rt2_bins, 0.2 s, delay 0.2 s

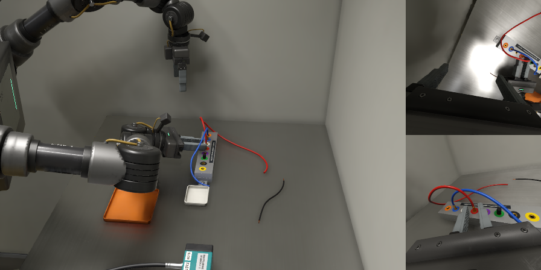R 646 16 848, 96 11 -25, 12 -99 0, 22. L 615 208 978, 0 0 -100, 0 -100 0, 110. Base. Camera 405 -1258 1598, 17 86 -48, 98 -19 0

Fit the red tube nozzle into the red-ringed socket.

0 111 126 135 128 127 127 205 128 128 128 128 128 128 0 128 128 128
